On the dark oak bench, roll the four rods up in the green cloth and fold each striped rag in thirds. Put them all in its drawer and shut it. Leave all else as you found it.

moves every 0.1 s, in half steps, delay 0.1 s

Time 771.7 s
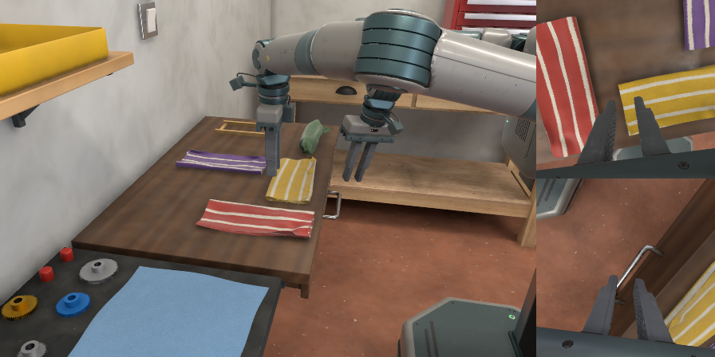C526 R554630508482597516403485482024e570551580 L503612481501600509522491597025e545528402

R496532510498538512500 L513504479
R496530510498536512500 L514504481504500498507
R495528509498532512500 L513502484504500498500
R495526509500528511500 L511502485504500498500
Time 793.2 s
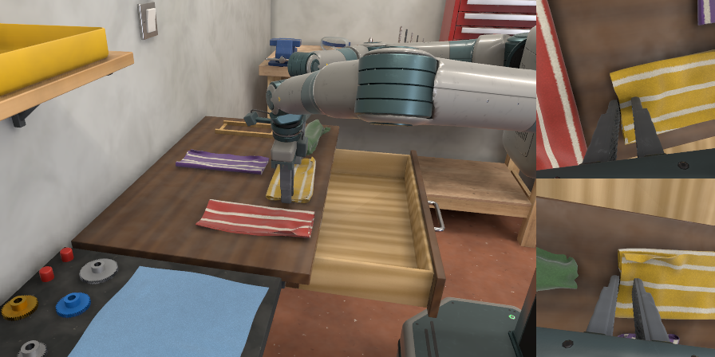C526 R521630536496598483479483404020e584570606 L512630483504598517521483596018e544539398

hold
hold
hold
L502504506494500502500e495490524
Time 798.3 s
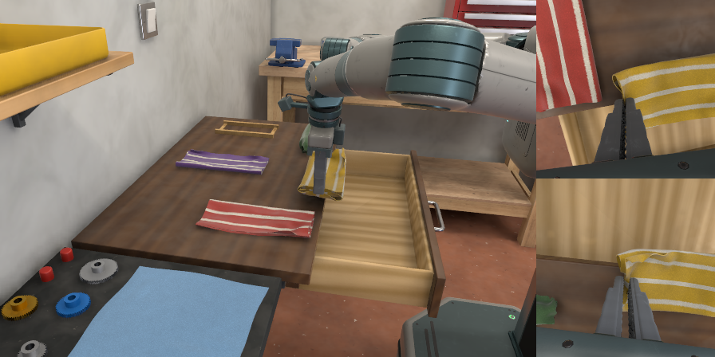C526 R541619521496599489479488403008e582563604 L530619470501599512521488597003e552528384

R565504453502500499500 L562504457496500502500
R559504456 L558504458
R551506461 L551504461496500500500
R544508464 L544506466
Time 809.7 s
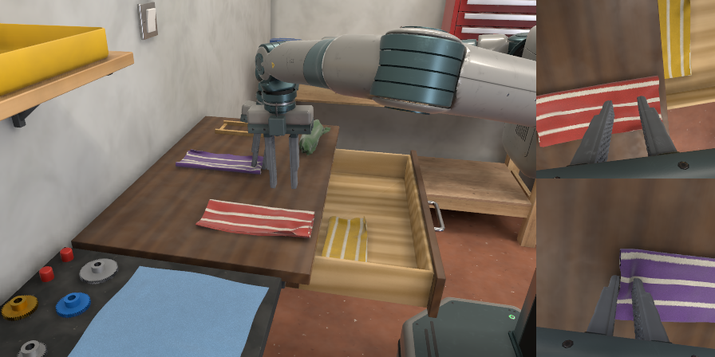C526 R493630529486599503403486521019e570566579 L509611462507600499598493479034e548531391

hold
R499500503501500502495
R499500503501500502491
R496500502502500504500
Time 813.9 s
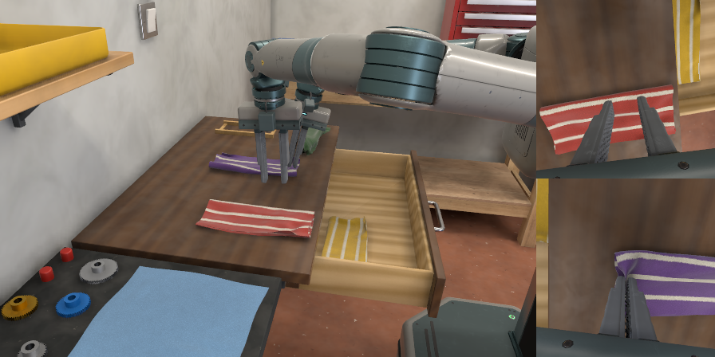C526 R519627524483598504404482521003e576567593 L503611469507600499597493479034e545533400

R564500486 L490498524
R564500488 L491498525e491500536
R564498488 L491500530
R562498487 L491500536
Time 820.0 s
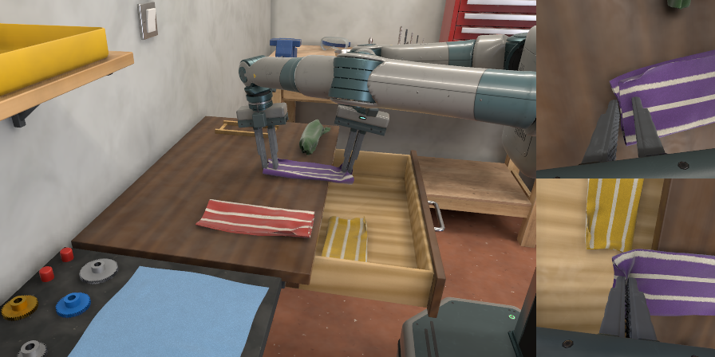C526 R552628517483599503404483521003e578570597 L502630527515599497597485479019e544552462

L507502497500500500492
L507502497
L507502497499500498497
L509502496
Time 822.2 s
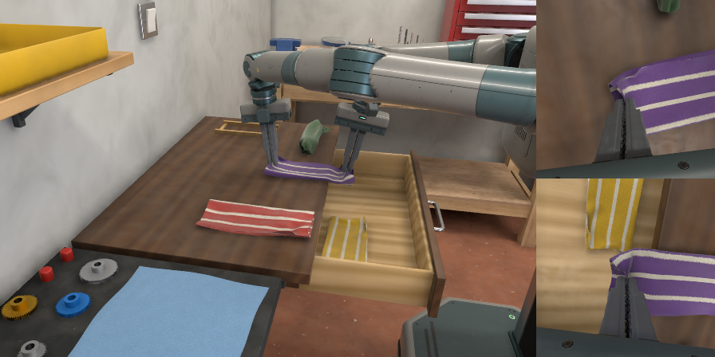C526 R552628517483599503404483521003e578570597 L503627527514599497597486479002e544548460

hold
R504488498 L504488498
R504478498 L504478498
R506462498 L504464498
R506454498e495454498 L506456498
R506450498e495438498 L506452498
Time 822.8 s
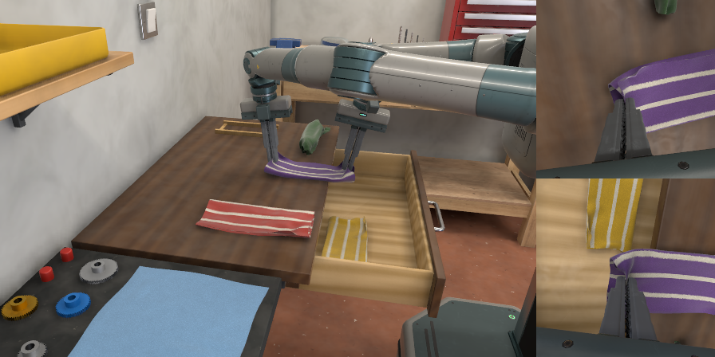C526 R553625516483599503404483521003e578568597 L504624527513599497597486478002e544547460

R506450498e497436503 L506450498
R508458499e498456501 L506458498e505478507
R511466500500498500500 L507468497500498500500
R514478507500494500500 L510480494500492500500
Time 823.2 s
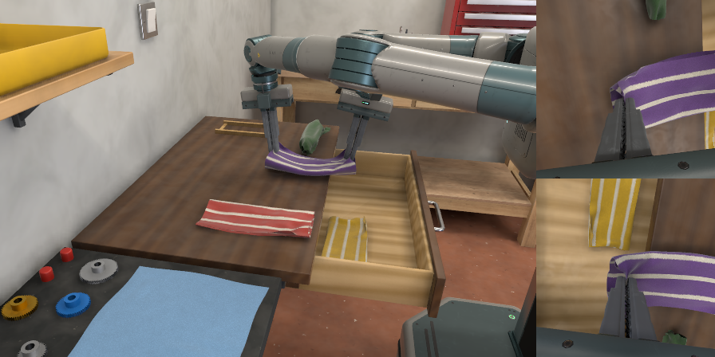C526 R554617516483598504404483521003e577558597 L504617527513599497597486478002e544543459

R520490516502486499500 L516492491500486500500
R530496531501474497500 L524498485500476500500
R538498543501466497500 L532498482501466502500
R541500552499460498500 L537498480501460502500
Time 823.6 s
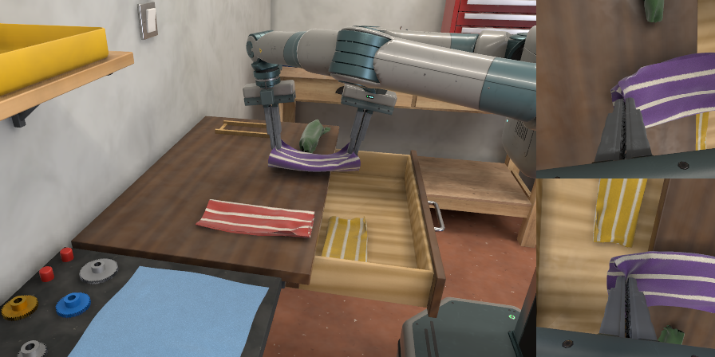C526 R557615520483599502402483512003e580557602 L507615526513599498598487488002e543539454

R540500555499458498500 L541498478501456502500
R537500552500458496500 L541498478500458500500e495482452
R532500550500460496500 L541500478500460500500
R530502546501462497500 L540500481500462500500
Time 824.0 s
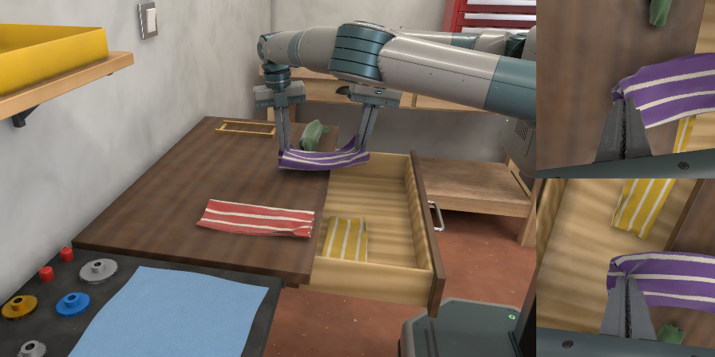C526 R563615528484599498402484491003e587558611 L512615523512599501599488509002e542536446

R528502545501464497500 L542500480500464500500
R527502543501464497500 L544502481500464500500
R523502545501464497500 L544502481500464500500
R522502543501464497500 L547502482500464500500e502480473
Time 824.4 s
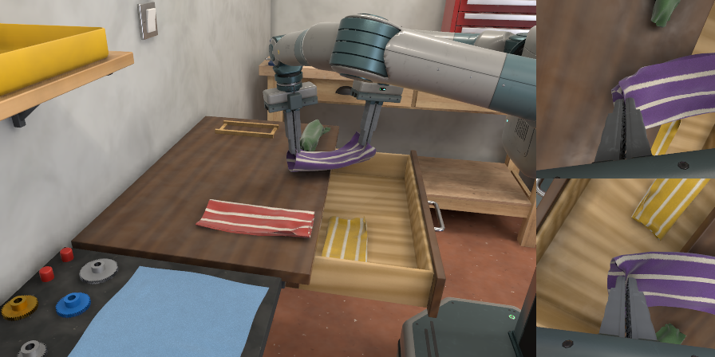C526 R567615536487599495406486468003e596559622 L519616520511599504594489532002e541532438

R522502543502464499500 L548502484500464500500
R520502542502464499500 L551502487500464500500
R519502540502464499500 L550502485500464500500
R516504539501464497500 L552502485498464501500
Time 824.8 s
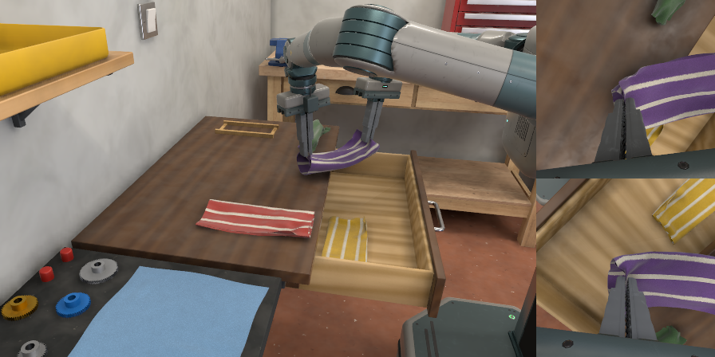C526 R571616544488599493415486449003e604560629 L527616517509599505585490551002e542528433

R514504538503464497500 L553504486498464501500
R514504538504464498500 L554504488498464501500
R511504537504464498500e537498526 L555504488498464501500e508474492
R510504535502464499500 L556504489500464500500e509472496
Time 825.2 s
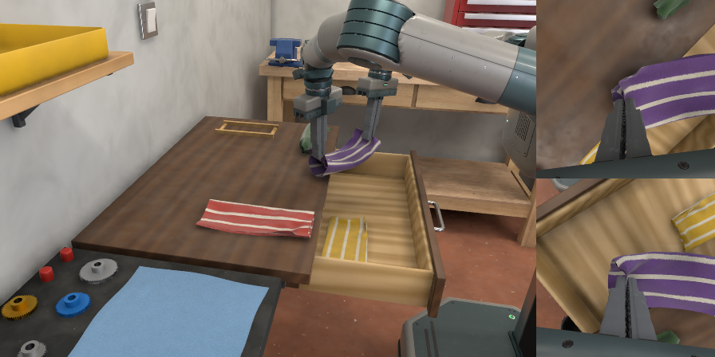C526 R573617550491599492427488432003e611560634 L536617516507600506573491568002e543524431

R510504535502464499500 L559504490500464500500e509472501
R509504533502464499500 L560506492500464500500
R509506531502464499500 L560504494498464501500
R509506531502462499500 L566506496498462501500
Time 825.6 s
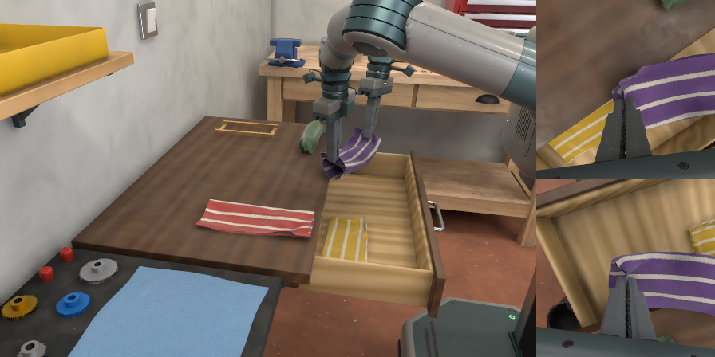C526 R574618556493599491441489420003e616560637 L544618515505600507559491580002e545520431

R507506532502458499500 L570506497497460499500
R507506532504456498500 L575506499499458498500
R506506530504458498500 L576506501499458498500
R503506523504464498500 L565506501498462501500e517470534
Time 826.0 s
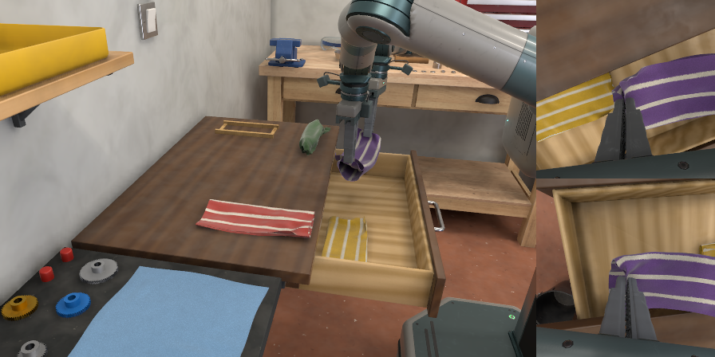C526 R575619561496599491461490408003e621561640 L555619515503600507540492591002e547515433

R503510516502472499500 L550510501498472501500e514476533
R502518510503484501500 L530518500499482503500e508492529
R500528504503492501500 L514528498e499508522
R498542501503498503500 L506544498
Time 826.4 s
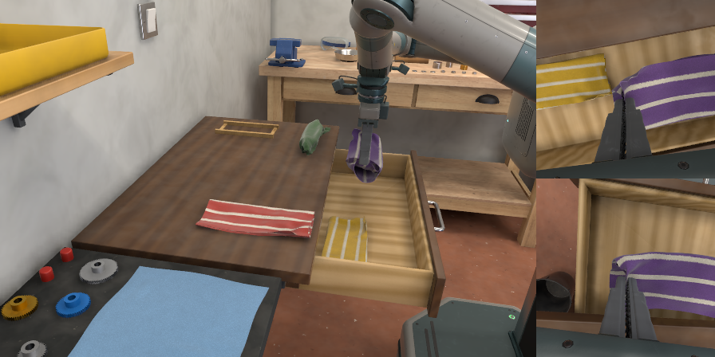C526 R576622565498600492478491403003e623563641 L564622515501600506522494597002e549511440

R497554499503498503500e501538497 L501556497500500504500
R499568498504500505500 L499568498500500506500
R501574497504500505500 L500574500500500506500
R502574499504500505500 L500574500
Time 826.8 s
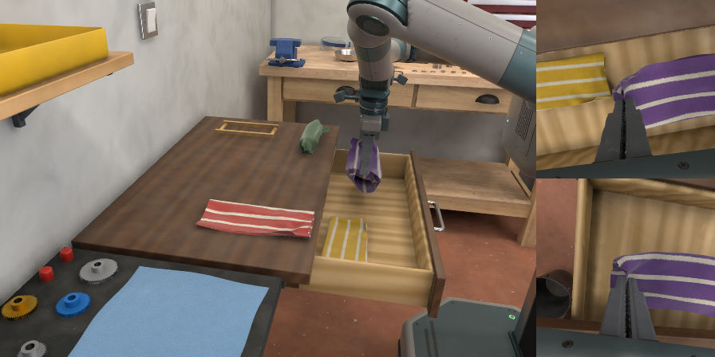C526 R575630565497600493479493403003e623567640 L564630515499600506522494597002e548514443

R499570498504500505500 L499570498500500504500
R499558498504500505500 L498560496500500504500e492536527
R501548497 L499548498
R502528499 L499528498
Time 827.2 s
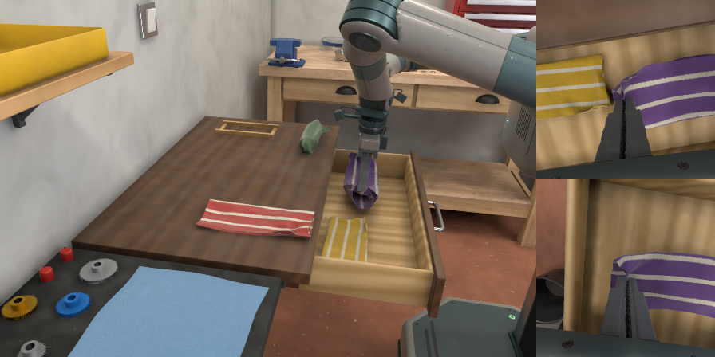C526 R575643565495600496479495402003e624575639 L564643515497600506522495597002e546523449

hold
hold
R501500497
hold
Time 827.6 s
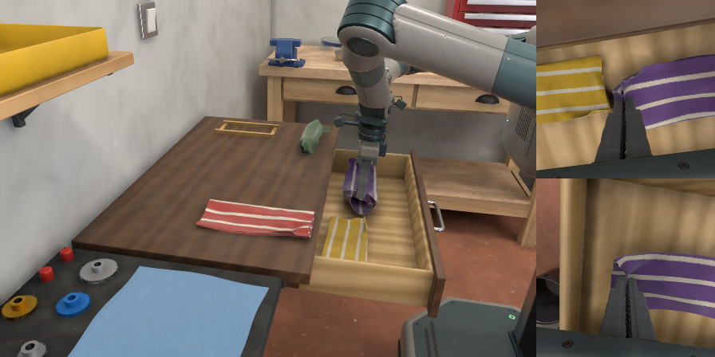C526 R575646565494600496479495402003e624576639 L564646515496600506522495597002e546524449

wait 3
R501498497
hold
hold
R494500500 L494502500
R486504502 L486506502
R474508506 L476510504
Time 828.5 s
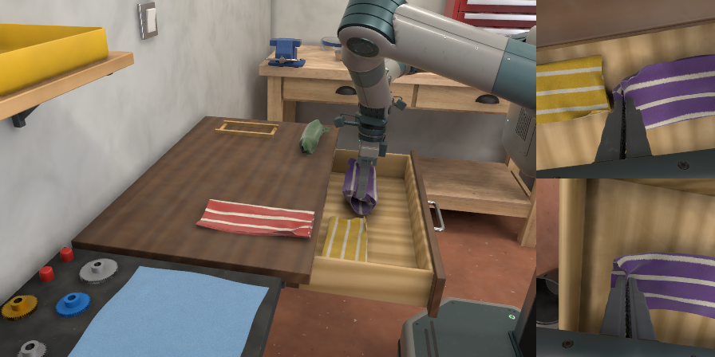C526 R574646565494600496479495402003e624576639 L563646515496600506522495597002e545524449

R470512506 L470512506
R471514508 L470514506
R476516506 L477516503501500502500
R486518504501500502500 L486518502
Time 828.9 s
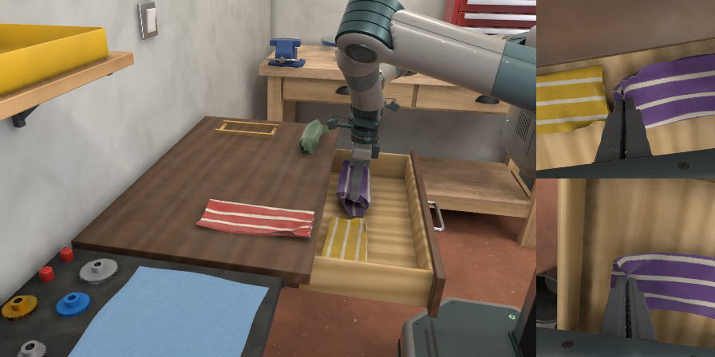C526 R569648567494600496479495402003e622577638 L558648517497600506522495598002e544527449

R494518500 L494520500e491530495
R500522500503500501500 L499522498e490542496
R500524500504500500500 L501526497e487546490
R502526499 L501528497
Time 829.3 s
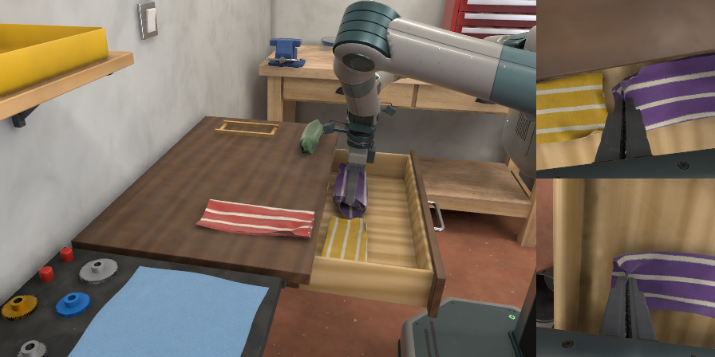C526 R568652567494600496479495402003e622579638 L557652517496600506522495597002e543531448

R502526499504500500500 L502528499
R502526499506500500500 L502526499
R502524499 L502522499
R501520497 L501520497
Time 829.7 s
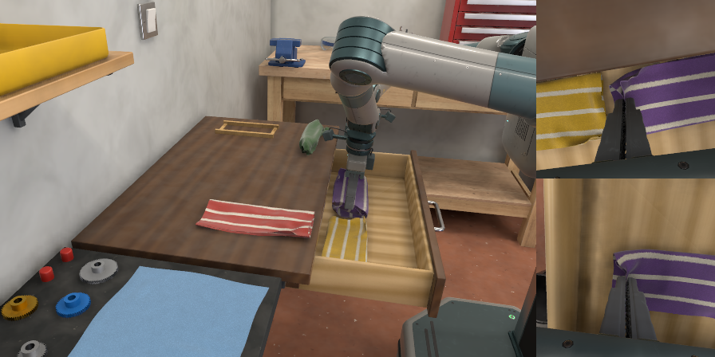C526 R568657567494600499479498402003e621582636 L557657517496600506522495597002e542537448

R502514499504500498500 L501516497
R502508499
hold
hold
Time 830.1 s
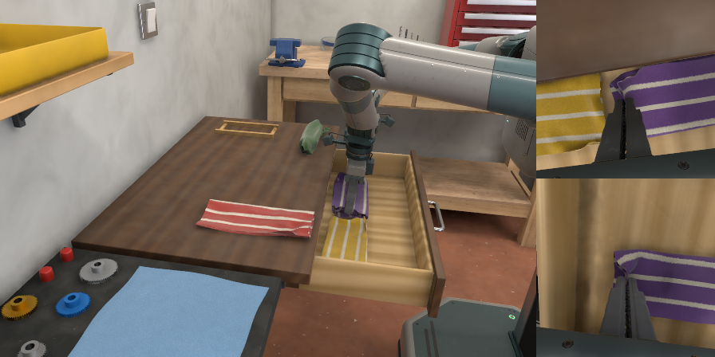C526 R568659567495600501479500402003e620583635 L557660517496600506522495597002e542539449

hold
R502498499500500500510 L501498497500500500510
R502498504502500499500 L500498496500500500507
R503498507504500500500 L499498492
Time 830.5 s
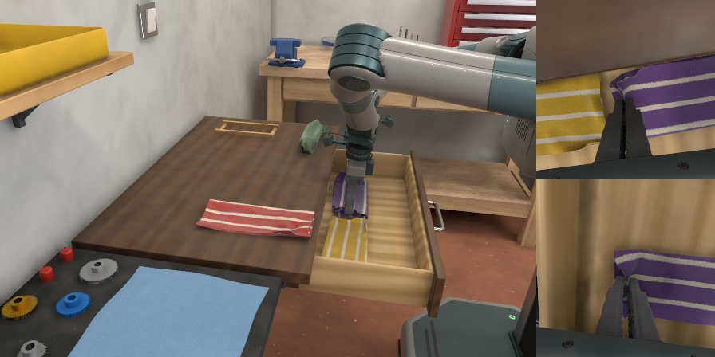C526 R568660567495600501479500402013e620583635 L557660517496600506522495597011e542539449

R504498509506500500507 L500498489500500500506
R505496511506500500500 L499498487
R503496512506500500506 L499498487500500500507
R504496509
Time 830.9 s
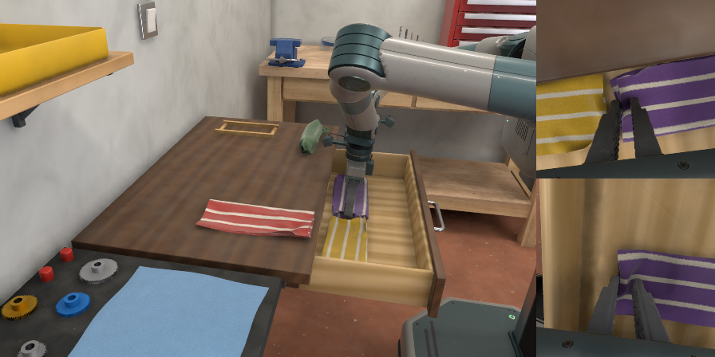C526 R568660569495600504479503402026e620582635 L557660515496600506522495597020e542539447

R503496507504500498500 L501496493
R505486502 L502486495
R506474500 L507474495
R509458496 L509458496
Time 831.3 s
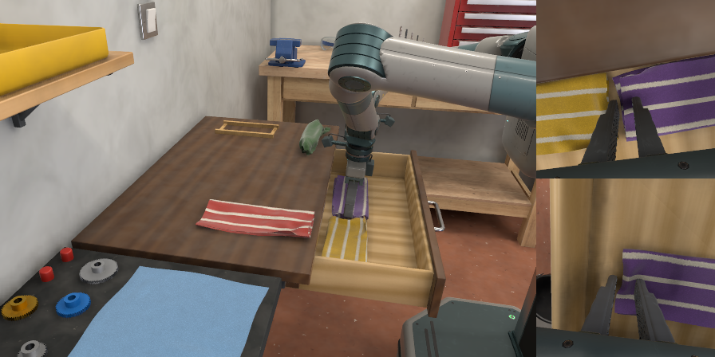C526 R569659571496600506479505402026e620581636 L556659514496600506522495597020e542538446

R512448497e495470504 L513448495
R514446496 L513446495e508460492
R512452497 L512452497
R509466496 L507468497
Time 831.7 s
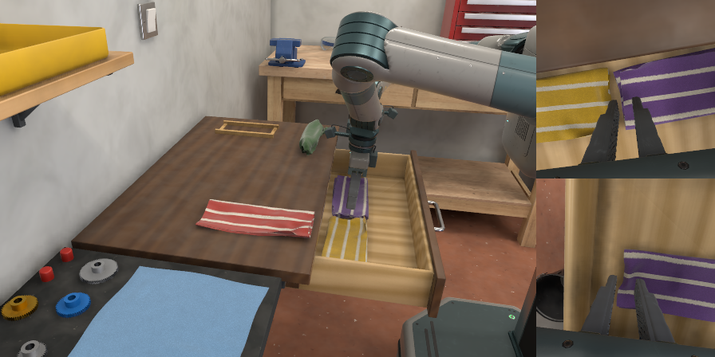C526 R570652570496600506479505402026e620578637 L558652514496600506522495597020e542533445

hold
hold
R501498497
hold
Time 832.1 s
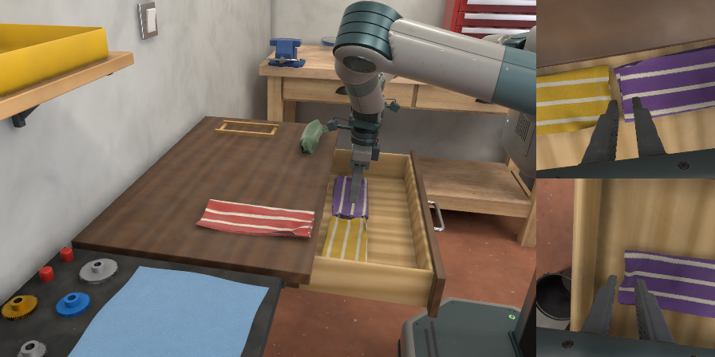C526 R571648570496600506479505402026e620575637 L559648514496600506522495597020e543530444

hold
R502482499500504500500 L503482501500504500504
R503464501498508501505 L503464503500508500508
R503440503496514502500 L507440506498512501500
R506424504494516500500 L507424506498516501503
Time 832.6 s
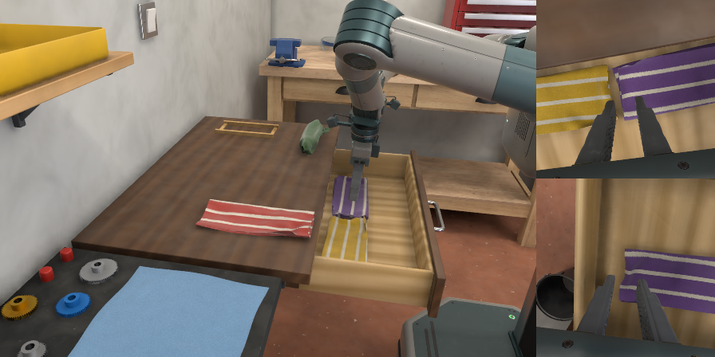C526 R571643571496600505475504403031e620573638 L559643514496600506525495597028e544527444

R507412506494520500500 L508414510497520499500e517448493
R508410508494522500504 L506410510497524499504
R506416508494526500500 L507416512497526499500
R505426511496526500506 L506426515498526501505
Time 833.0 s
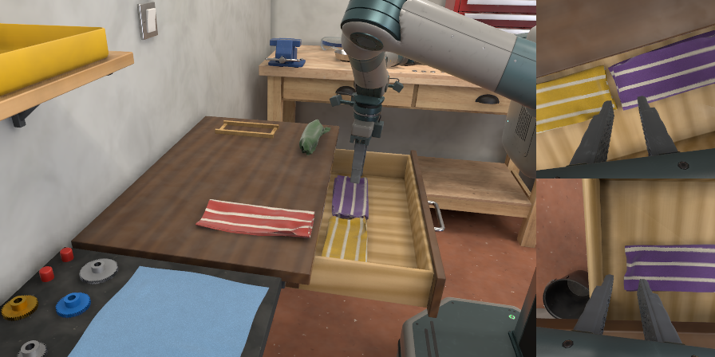C526 R572631572496600502465501406035e622569640 L560631516497600505535497593035e546520442

R501440513497528499500 L503440518498528501500
R496450517497530499505 L499452522498530501504
R489458526499534498500 L491458530498534501500
R482460534498538501506 L482462536498536501505
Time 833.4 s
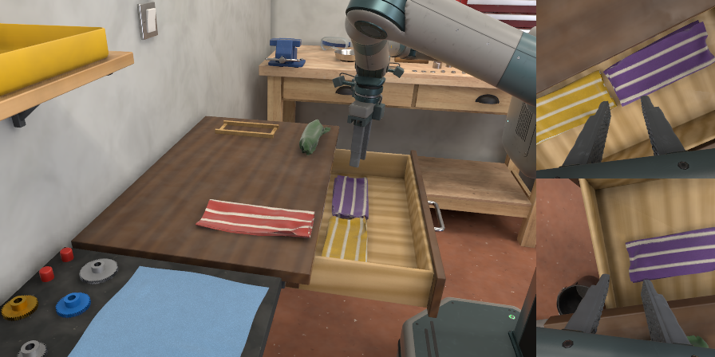C526 R572620575496600501448499415046e625563641 L560620520497600504553498585044e548515443

R474464541500540500500 L474464541499540503500
R467466546500542500506 L469466545499542503505e500510526
R463468550498544501500 L462470549499544503500e500514530
R459470552498546501505 L461472551499546503504e499518535
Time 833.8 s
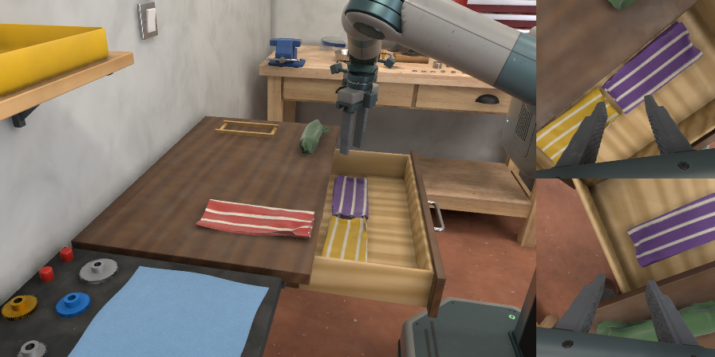C526 R566615583497600501429498430058e627560642 L555615528497600504571499570054e548516447

R457476553498546501500 L459478552499546503500e498524536
R457480553500546500505 L456480551499546503505e498526538
R460484549501546502500 L457484548501546502500e498528538
R461488547501546502500 L458490546501544502500
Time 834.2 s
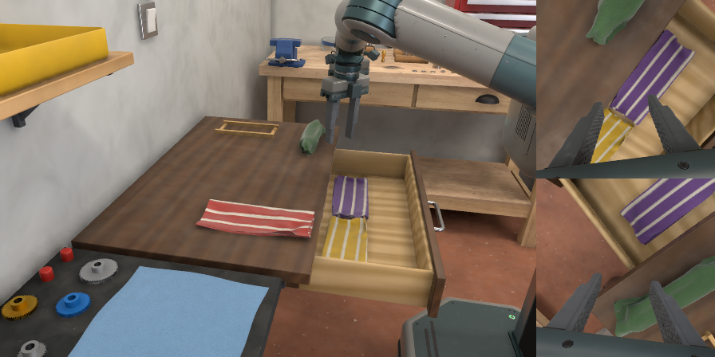C526 R559612592497600500413498451068e627559643 L547612537498600504587500549062e548520452

R464494543499544503500 L462496544501544502500
R463500542498544501500 L464502543499546503500
R465508541497546499500e492498497 L461510542499548503500
R462514540497548499500 L460514543499548503500
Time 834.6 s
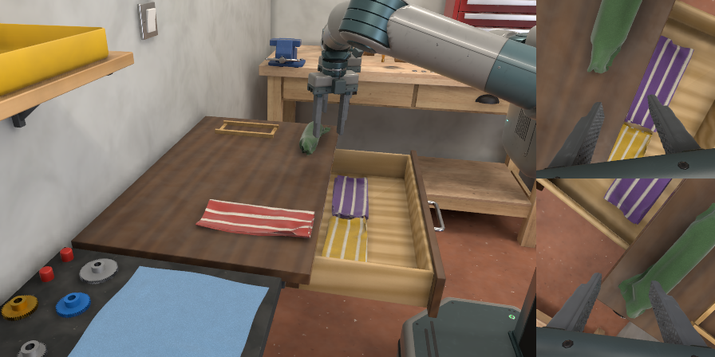C526 R553612599497600500403497475068e626559642 L541612544498600504597501524062e548525459

R462518540497550499500 L460518539500548500500
R464520537497548499500 L460520539500548500500
R467522535497544497500 L463522535500544500500
R470520532497540497500 L466522534500542500500
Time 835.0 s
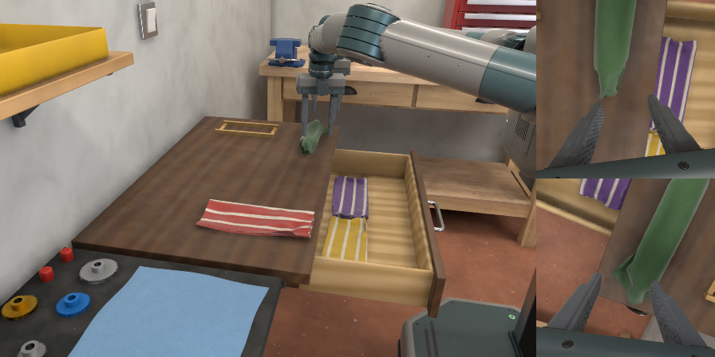C526 R546615606499600498400499503068e624559641 L534615551500600503600500497062e548533466

R474518526497534499500 L472518527500534500500e511532541
R480512519497528499500 L479514522500528500500
R488508512500518500500 L488508512
hold
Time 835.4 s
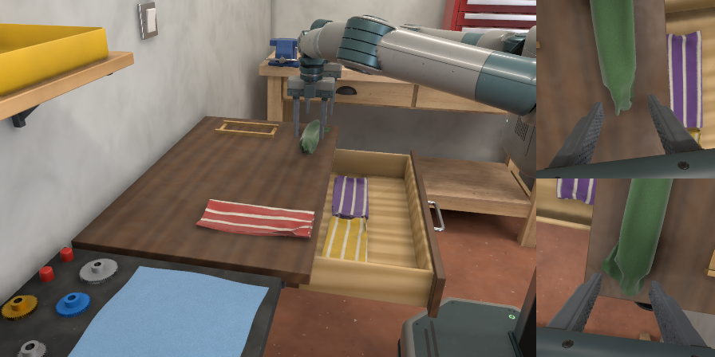C526 R543618610500600496402500520068e623561640 L529618555501600503598500480062e549537471

L499500498
hold
hold
hold
R506504500500500500511 L502504499
